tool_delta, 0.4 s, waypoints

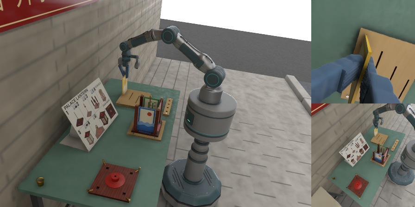R -149 825 1759, 5 100 -1, 98 -5 -18, 3. Base. Camera 985, 6 51 86, 99 -11 0

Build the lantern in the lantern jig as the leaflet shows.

R447528417501497549497 B500500500
